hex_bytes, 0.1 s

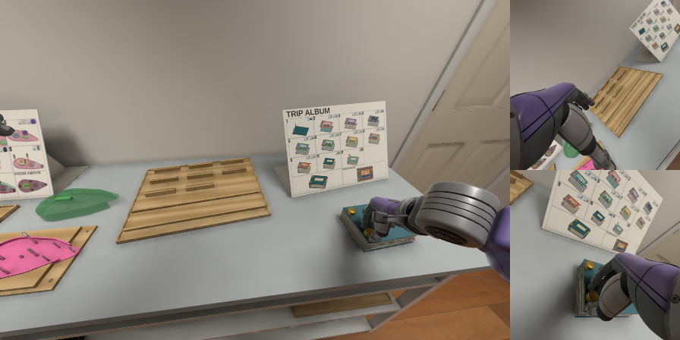R 292 391 269, 1 100 0, 25 0 97, 20, tips 15 30 124, 24 64 125, 6 65 125, -10 43 56. L -344 91 160, 0 100 0, -16 0 -99, 96, tips 15 12 123, 21 -106 124, 4 -106 125, -13 -107 122. Base. Head 9 36. Camera 453, 0 59 80, 100 0 0

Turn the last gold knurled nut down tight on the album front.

8008008007FD8075FCC6B800800800800800800800800800800800800800800800800800800000800800800800800800800800800800800800800800800800800
